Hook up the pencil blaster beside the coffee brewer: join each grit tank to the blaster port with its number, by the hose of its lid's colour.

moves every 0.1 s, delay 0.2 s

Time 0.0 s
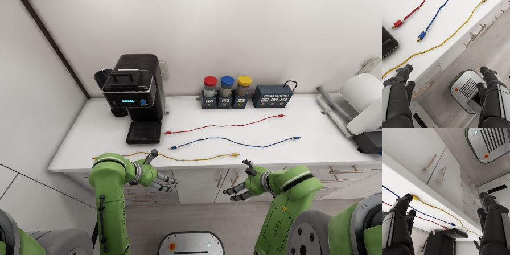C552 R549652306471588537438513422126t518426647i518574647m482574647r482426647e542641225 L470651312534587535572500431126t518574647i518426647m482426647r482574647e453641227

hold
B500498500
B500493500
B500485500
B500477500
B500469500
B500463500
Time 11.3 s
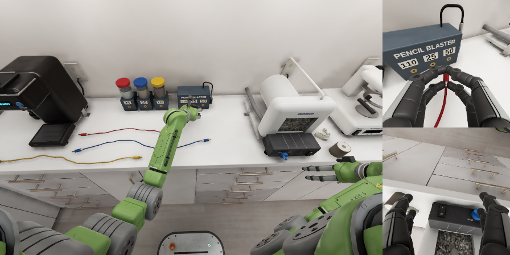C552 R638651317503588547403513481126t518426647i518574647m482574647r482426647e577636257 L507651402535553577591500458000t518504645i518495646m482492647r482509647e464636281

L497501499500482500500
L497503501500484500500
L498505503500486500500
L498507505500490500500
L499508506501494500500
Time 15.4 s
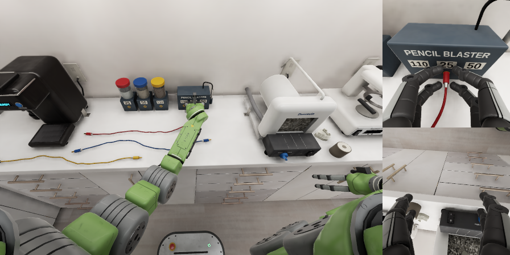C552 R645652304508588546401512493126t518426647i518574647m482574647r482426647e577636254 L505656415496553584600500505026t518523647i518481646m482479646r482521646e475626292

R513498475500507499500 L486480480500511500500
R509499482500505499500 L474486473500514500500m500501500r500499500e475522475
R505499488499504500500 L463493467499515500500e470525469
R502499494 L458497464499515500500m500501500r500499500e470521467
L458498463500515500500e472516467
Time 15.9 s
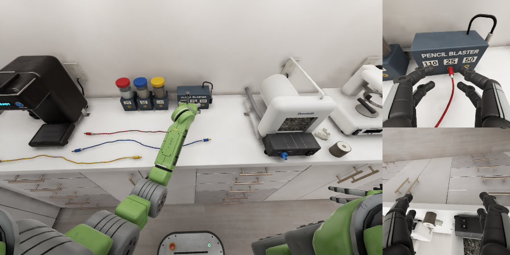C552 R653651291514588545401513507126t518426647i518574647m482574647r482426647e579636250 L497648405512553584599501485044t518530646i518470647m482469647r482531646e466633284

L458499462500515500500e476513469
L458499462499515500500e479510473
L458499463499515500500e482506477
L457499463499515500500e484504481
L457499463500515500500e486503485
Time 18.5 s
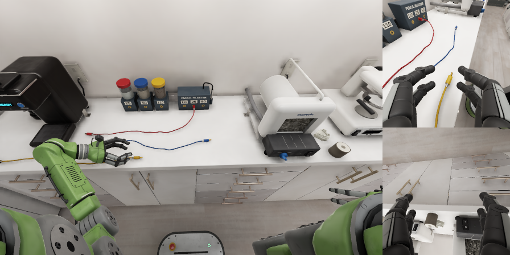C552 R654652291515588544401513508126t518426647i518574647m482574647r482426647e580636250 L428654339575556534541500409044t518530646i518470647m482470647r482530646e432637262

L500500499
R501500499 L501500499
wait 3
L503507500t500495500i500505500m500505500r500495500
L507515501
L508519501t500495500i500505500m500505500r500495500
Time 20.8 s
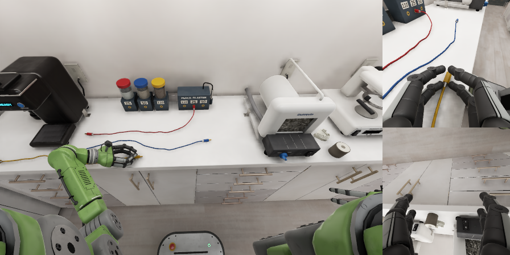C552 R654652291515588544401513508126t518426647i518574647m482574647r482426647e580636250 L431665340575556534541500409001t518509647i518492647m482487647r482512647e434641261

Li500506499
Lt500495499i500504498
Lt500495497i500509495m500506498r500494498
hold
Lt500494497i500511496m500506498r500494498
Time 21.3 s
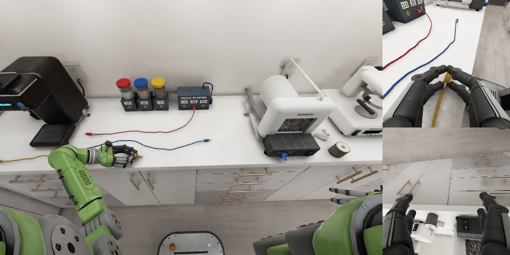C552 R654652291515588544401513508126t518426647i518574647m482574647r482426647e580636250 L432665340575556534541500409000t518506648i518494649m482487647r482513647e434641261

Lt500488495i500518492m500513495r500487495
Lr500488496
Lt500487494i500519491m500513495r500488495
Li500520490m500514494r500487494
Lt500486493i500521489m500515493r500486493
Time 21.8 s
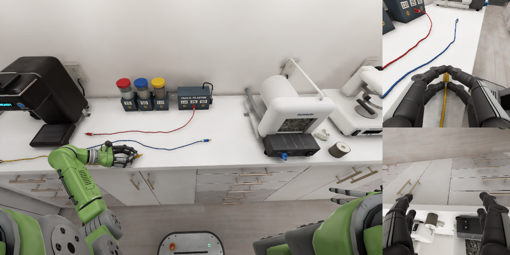C552 R654652291515588544401513508126t518426647i518574647m482574647r482426647e580636250 L432665340575556534541500409000t518506648i518495648m482490646r482509646e434641261

Lt500485492i500523488m500516492r500484492
Lt500484492i500524487m500517492r500483492
Lt500483491i500525486m500518491r500482491
Li500526485m500520490r500481490
Lt500482490i500527484m500521489r500480489
Lt500481490i500528483m500522489r500478489
Lt500480489i500530482m500523488r500477488
Li500531481m500524487r500476487
Lt500479488i500532480m500525486r500475486
L500495499t500478487i500533479m500526485r500474485
L500484499500497500500t500477487i500534478m500527484r500473484
L502475502500493500500t500476486i500535477m500529483r500472483
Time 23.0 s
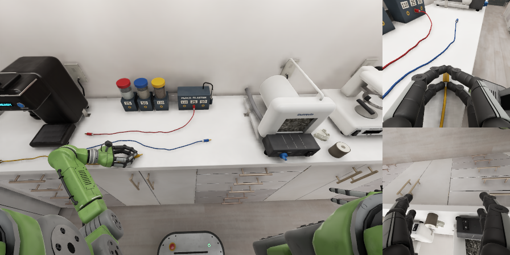C552 R654652291515588544401513508126t518426647i518574647m482574647r482426647e580636250 L432665340575556534541500409000t518505647i518495648m482491646r482509646e434641261

L508470510500489500500t500476485i500536475m500530482r500471482
L515473522500486500500t500475484i500537474m500531481r500470481
L522485533501485499500t500474484i500538473m500532480r500469480
L526496539501485499500t500474484i500539472m500533479r500468479
L528499541500485500500t500473483i500540471m500533478r500467478
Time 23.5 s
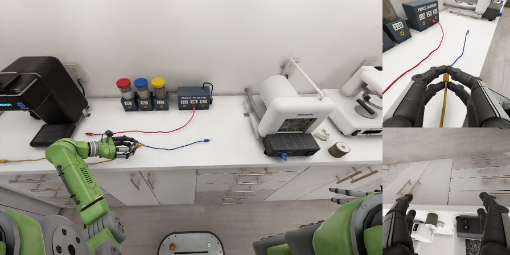C552 R654652291515588544401513508126t518426647i518574647m482574647r482426647e580636250 L435653345569557545555500416000t518505647i518495648m482491646r482509646e437640259

R499499499 L529500541500484500500t500472482i500541470m500534477r500466477
L531500539501484500500i500541468m500535476r500465476
L533499537501483500500t500471481i500542467m500536475r500464475e513505504
L534499536501483500500t500470480i500543466m500537474r500463474e513504505
L536500536501483500500t500470479i500544465m500538473r500462473e514501508
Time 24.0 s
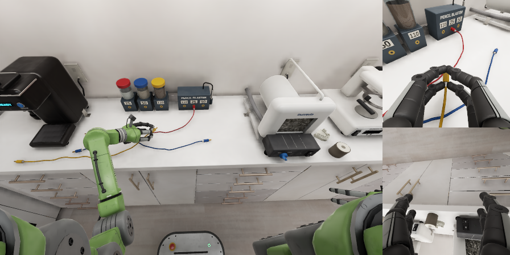C552 R654652290515588544401513508126t518426647i518574647m482574647r482426647e580636250 L452652370552557564578499437000t518504647i518495648m482491646r482509646e443642261

L537500535501482500500t500469479i500545464m500539472r500461472e515498511
L538500533500482500500t500468478i500545463m500540471r500461471e517497514
L540500530500482500500t500468477i500546461m500541469r500460469e519495517
L541500527501482501500t500467476i500547459m500541468r500459468e522493519
L541500524501482501500e524492520
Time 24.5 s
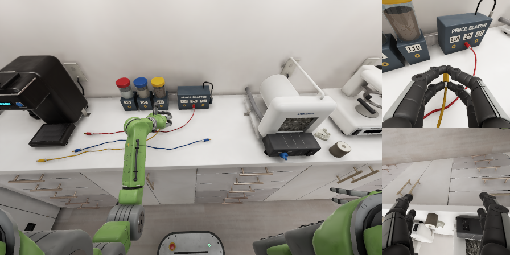C552 R654651290515588544401513508126t518426647i518574647m482574647r482426647e580636250 L469651388531556576593499463000t518504647i518495648m482491646r482509646e451641267

L538501521500482500500e526490521
Re498497499 L531504518500483500500e524489520
L521507515500487500500e520490517
L509509511500491500500e512493512
L501510507500495500500e506496507
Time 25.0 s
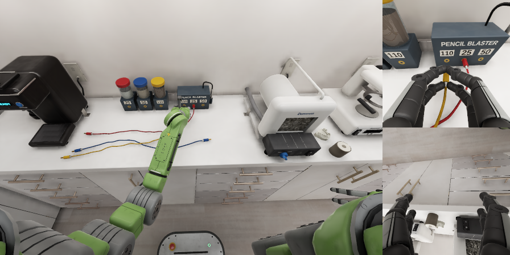C552 R654651290515588544401513508126t518426647i518574647m482574647r482426647e580636250 L489652402504556583600500495000t518504646i518495648m482491646r482509646e463636279

L499507504e503498504
L499504502e501499502
L499501501e501499501
L499501500e501499501
Le501500500
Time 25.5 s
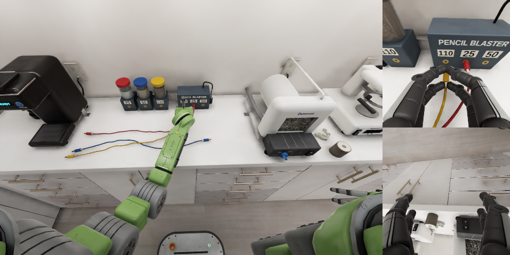C552 R654651290515588544401513508126t518426647i518574647m482574647r482426647e580635250 L491656406497556583600500503000t518504646i518495648m482491646r482509646e467634283

hold
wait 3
L498499499
hold
hold
L499499503500499500500
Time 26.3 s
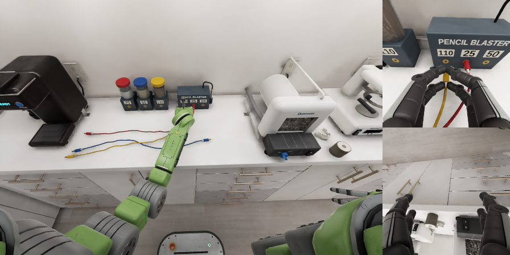C552 R654651290515588544401512508126t518426647i518574647m482574647r482426647e580635250 L491656406497556583600500503000t518504646i518495648m482491646r482509646e466634283

L498499506500498500500
L498499507500498500500
L498499507
L499498507501499500500
L499500507
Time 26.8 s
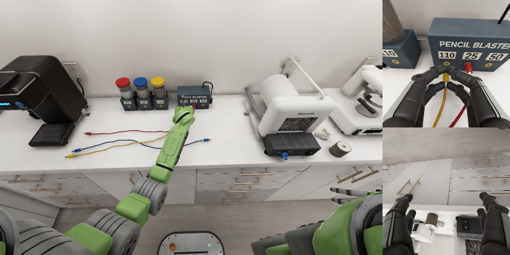C552 R654651290515588544401512508126t518426647i518574647m482574647r482426647e580635250 L491656409495556582600500505000t518504646i518495648m482491646r482509646e467632285

L499499507
L498499506
L498498505
hold
hold
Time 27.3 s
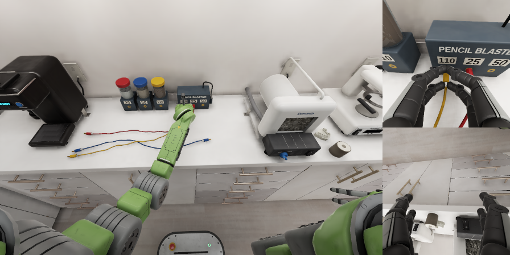C552 R654651290515588544401512508126t518426647i518574647m482574647r482426647e580635250 L490656413495556583600501506000t518504646i518495648m482491646r482509646e468630289

hold
hold
L498499503
L498499506
L498498509
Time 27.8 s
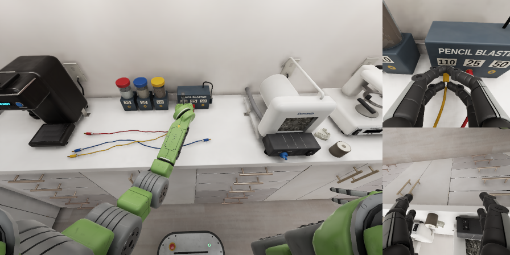C552 R654651290515588544401512508126t518426647i518574647m482574647r482426647e580635250 L490656414495556583600500506000t518504646i518495648m482491646r482509646e468630289

L498498511
L498499513
L497500513
Lm500542468
hold
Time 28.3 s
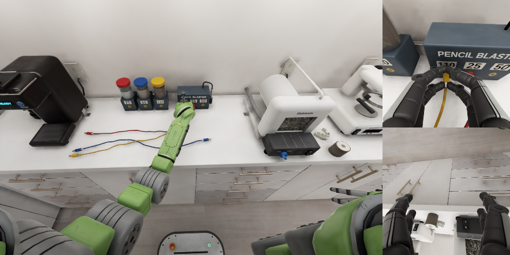C552 R654651291515588544401512508126t518426647i518574647m482574647r482426647e580635251 L490656417495557582600501506000t518504646i518495648m482491645r482509645e468628293

hold
L498499505t500468477i500546460m500541469r500460469
L499499500t500480486i500533475m500530481r500471481
L499499499t500505497i500502493m500503496r500498496
L499498499t500522500i500478499m500482501r500519501
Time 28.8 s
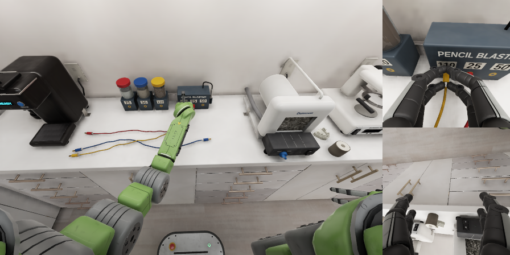C552 R654651291515588544401512508126t518426647i518574647m482574647r482426647e580635251 L490656417495557582600501506000t518504646i518495648m482491646r482509645e468628293

L499494498499500500500t500524501i500474500m500478501r500523501
L499489495497500499500i500477503m500477502r500523503
L496484491494500499500i500489501m500490501r500510501
L492481487493500500500m500498500r500502500
L483484481493500500500m500501500
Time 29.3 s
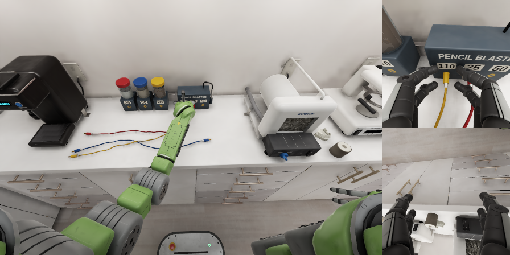C552 R654651290515588544401513508126t518426647i518574647m482574647r482426647e580635250 L490654414495558581600500506038t518528646i518474646m482472646r482528646e468628291

L473489476493500499500
L464494471493501499500r500499500
L459498468494501500500
L457500467495500500500
L457499467495500500500
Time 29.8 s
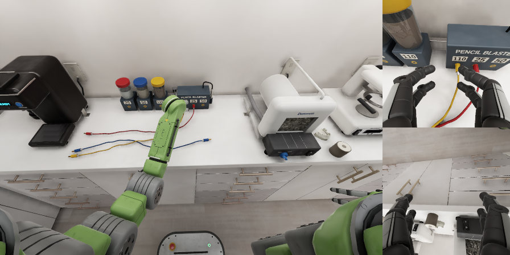C552 R654651290515588544401512508126t518426647i518574647m482574647r482426647e580635250 L480648403496568573600500505044t518530647i518470647m482469646r482531646e463629286

Re500499500 L457499468494500500500e484511482
L456500468494499500500
L456501467494500500500
L457500467495500500500
L456500467495500500500
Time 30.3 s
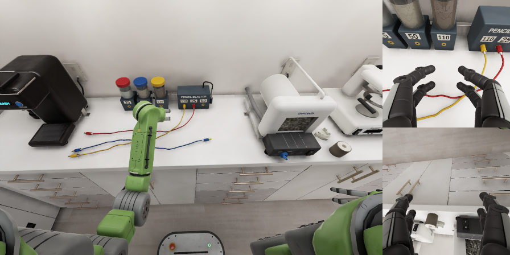C552 R654651290515588544401512508126t518426647i518574647m482574647r482426647e580635250 L457647386497575567600500505044t518530647i518470647m482469646r482530646e454635275

L456500466494500500500
L456500467494500500500
L457500467494500500500
L457500467494499500500
Re500499500 L457500467495499500500e490501491
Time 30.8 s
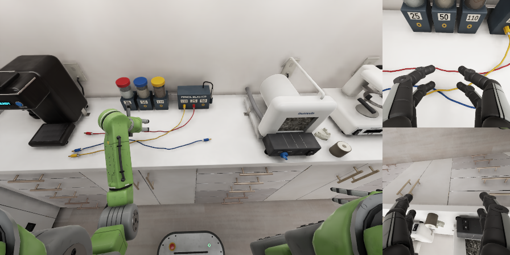C552 R654651290515588544401512508126t518426647i518574647m482574647r482426647e580635250 L434647368497580559600500504044t518530647i518470647m482469646r482530646e447636266

L457500467495500499500
L456500467494500500500
L456500467494500500500
L457501467495500500500
L458500467495500500500
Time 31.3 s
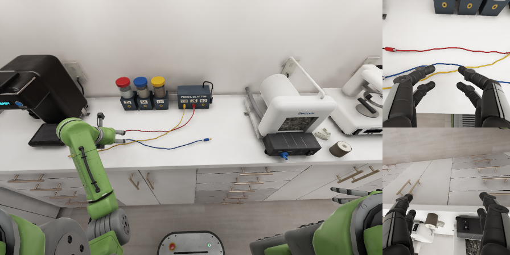C552 R654651291515588544401512508126t518426647i518574647m482574647r482426647e580634250 L411647350498586551600500504044t518530647i518470647m482469646r482530646e441636261

L459500467494500500500
Re500499500 L460500469495500500500e485495500
L464500472495500500500e486495501
L469500476496500500500e488494501
Re500502500 L474499480497500500500e489494500
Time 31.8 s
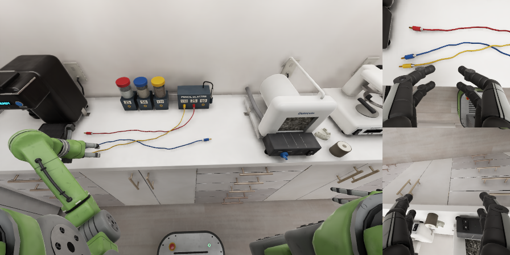C552 R654651291515588544401512508126t518426647i518574647m482574647r482426647e580634250 L391648334499590544600500503044t518530647i518470647m482469646r482530646e434632259

L480500484497500501500e492496500
L487500489e495497501
L493499494499499500500e497498501
Le499499501
hold
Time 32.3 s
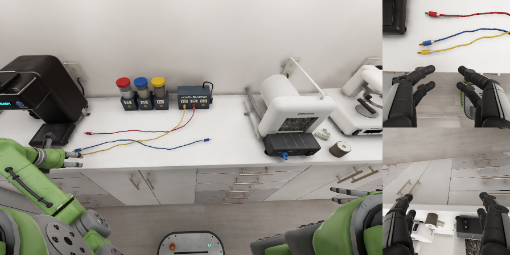C552 R654651291515588544401513508126t518426647i518574647m482574647r482426647e580635250 L376648323499592538600500503044t518530647i518470647m482469646r482530646e429630258

L500500499
B500499500
B502493500
B505482500
B508470500
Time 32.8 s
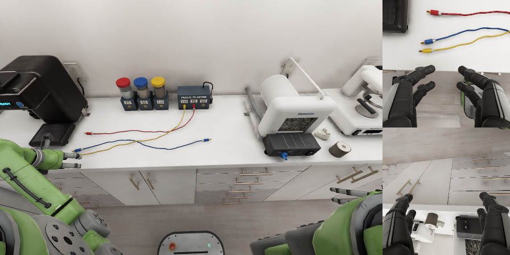C552 R654651291515588544401513508126t518426647i518574647m482574647r482426647e580635250 L376649322499593538600500504044t518530647i518470647m482469646r482530646e429630258

B511459500
B514451500
B515446500
B515445500
B515447500
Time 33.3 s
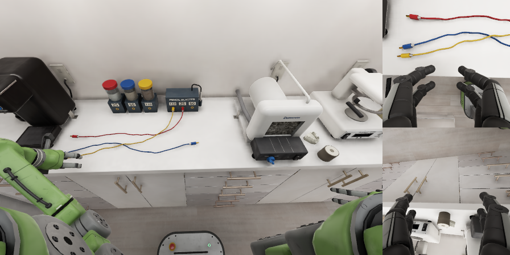C552 R655651291515588544401513508126t518426647i518574647m482574647r482426647e582635251 L377649322499593538600500504044t518530647i518470647m482469646r482530646e430630259

B513452500
B511459499
B509468500
B506480500
B502492500
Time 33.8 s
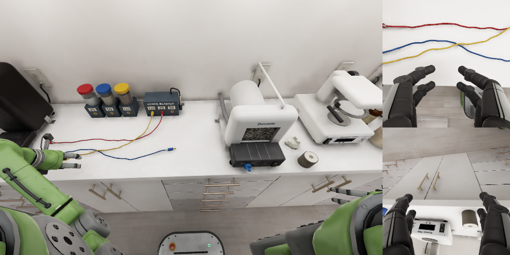C552 R654652290514589544401512508126t518426647i518574647m482574647r482426647e577635249 L375648322498593538600500504044t518530647i518470647m482469646r482530646e425630257

hold
hold
hold
hold
hold
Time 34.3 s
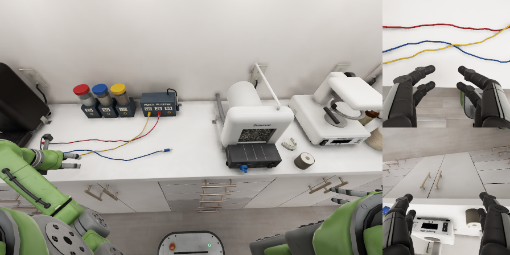C552 R654651290515588544401513508126t518426647i518574647m482574647r482426647e580635250 L375649322499593538600500504044t518530647i518470647m482469646r482530646e429630258

hold
hold
hold
hold
L493500500502496501500
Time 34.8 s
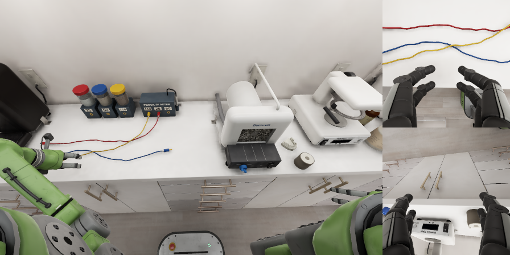C552 R654652290515589544401512508126t518426647i518574647m482574647r482426647e579635250 L376648322499593538600500504044t518530647i518470647m482469646r482530646e428630258

L487499502503491503500
L482499503504488504500
L479499504505486505500
L476499504506484506500
L475499504506483506500
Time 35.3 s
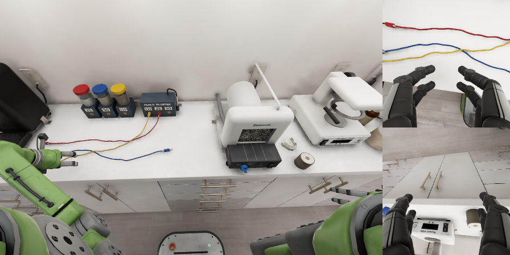C552 R654651291515588544401513508126t518426647i518574647m482574647r482426647e580635250 L369648324489591541598503518044t518530647i518470647m482469646r482530646e428632259

L474499504507482506500
L475499505507482507500
L475499505506483507500
L476499505506483506500
L476500504506482506500
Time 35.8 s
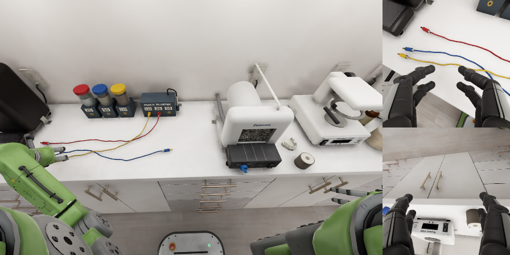C552 R654651291515588544401513508126t518426647i518574647m482574647r482426647e580635250 L355648327466583544587510549044t518530647i518470647m482469646r482530646e428636259

L476499504506482507500
L476499505507483507500
L476500505507483506500
L476500505506483506500
L476500505506483507500
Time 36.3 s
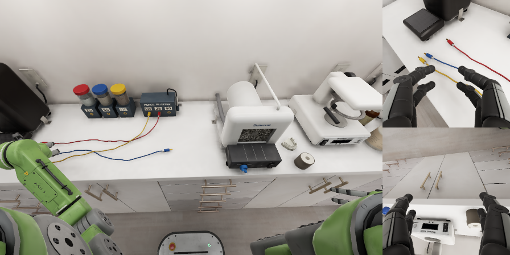C552 R654651291515588544401513508126t518426647i518574647m482574647r482426647e580635250 L341647330444573538565511575044t518530647i518470647m482469646r482530646e428637261

L476500505506482506500
L476499505507482506500
L477500505507483507500
L477502505506483506500
L478503504506483505500
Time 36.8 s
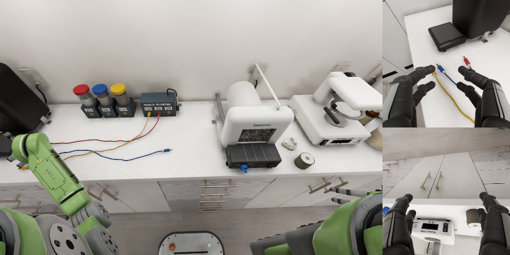C552 R654651290515588544401513508126t518426647i518574647m482574647r482426647e580635250 L327647332426562524536507593044t518530647i518470647m482469646r482530646e425636266

L481505503505485505500
L486510501504489504500
L492513500503493503500
L496511499
L498506499501499501500
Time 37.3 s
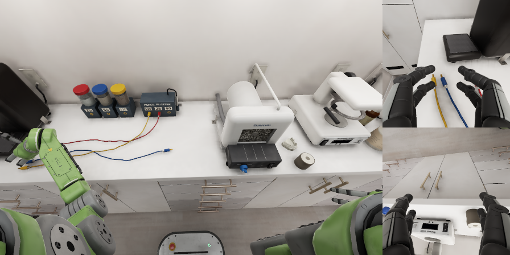C552 R654651290515588544401513508126t518426647i518574647m482574647r482426647e580635250 L317650334416554509511500599044t518530647i518470647m482469646r482530646e421633273

L499503498
L499502499
hold
hold
hold
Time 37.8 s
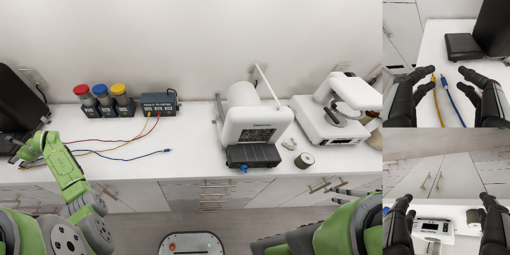C552 R654651290515588544401513508126t518426647i518574647m482574647r482426647e580635250 L315653334415553508509500600044t518530647i518470647m482469646r482530646e421633274

hold
hold
L501499499
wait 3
L497507500t500495500i500505500m500505500r500496500
L494515500
L494520500t500495500i500505500r500496500
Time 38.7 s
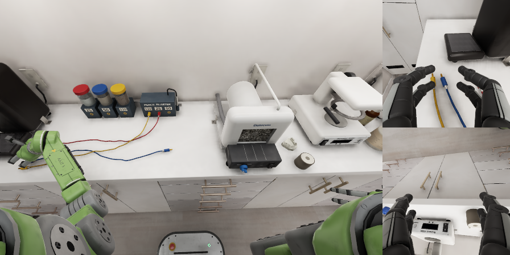C552 R654651290515588544401513508126t518426647i518574647m482574647r482426647e580635250 L316653334415553508509500600044t518530647i518470647m482469646r482530646e421633273

L496520500t500495500i500505500m500504500r500496500
L497515499500500500500t500495500i500505500m500504500r500496500
L499511498t500495500i500505500m500504500r500496500
L500505499t500495500i500505500m500504500r500496500
L501503499t500495500i500505500m500504501r500496501
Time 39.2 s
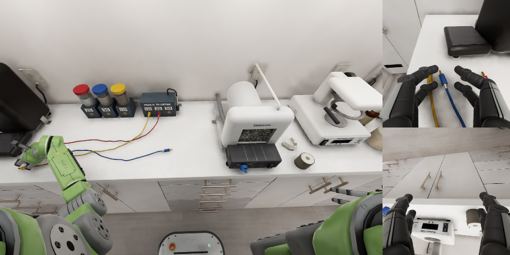C552 R654651290515588544401513508126t518426647i518574647m482574647r482426647e580635250 L313663334415553508509500600028t518522646i518478647m482476646r482524646e420634274

Lt500495500i500505500m500503501r500496500
Lt500495500i500505500m500504501r500495500
Lt500495500i500505500m500505500r500495500
Lt500495500i500505500m500505500r500495500
Lt500495500i500506500m500506500r500495500
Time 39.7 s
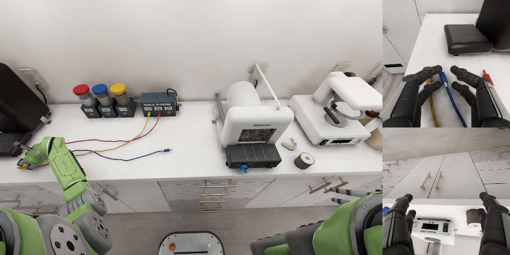C552 R654651290515588544401513508126t518426647i518574647m482574647r482426647e580635250 L313664334415553508509500600013t518514646i518485647m482483647r482519647e419634274

Lt500495500i500506500m500506500r500495500
Lt500495500i500506500m500506500r500495500
Lt500495500i500506500m500502499r500499500
Lt500495500i500506500
Lt500494500i500507499
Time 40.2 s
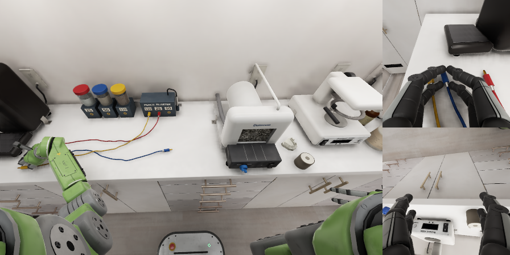C552 R654651291515588544401513508126t518426647i518574647m482574647r482426647e580635250 L313664334415553508509500600000t518507647i518492647m482487648r482513647e419634274

Lt500492496i500513494m500513496r500489496
Lt500481489i500529482m500529486r500472486
Lt500476484i500537475m500535480r500466480
Lt500475485i500536475m500534479r500466480
Lt500475484i500537474m500534478r500465478
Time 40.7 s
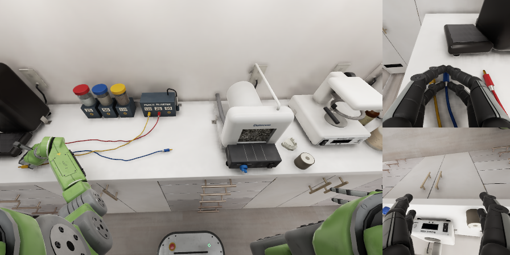C552 R654651290515588544401513508126t518426647i518574647m482574647r482426647e580635250 L313664334415553508509500600000t518504647i518494648m482492646r482510646e420634274

Lt500475484i500538473m500535477r500464477
Lt500474483i500539472m500536476r500464476
Li500540471m500537475r500463475
Lt500473482i500541470m500538474r500462474
Lt500472481i500542468m500539472r500461473
Li500542467m500540471r500460472
Lt500471480i500543466m500541470r500459471
L500496499500501500500t500470479i500544465m500542469r500458470
L500485499500503500500t500470478i500545463m500542468r500457468
L502474501500507500500t500469478i500546462m500543467r500457467
L509469505500512500500t500469477i500546461m500544466r500456466
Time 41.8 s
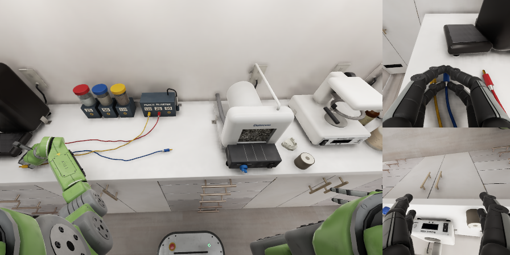C552 R654651290515588544401513508126t518426647i518574647m482574647r482426647e580635250 L313663334416553509510500599000t518503646i518494648m482492646r482509646e420634274

L517473510500516500500t500468477i500547460m500544465r500455465
L526484517500517500500
L532494521500518500500
L533499523501519500500
L533500523501518500500
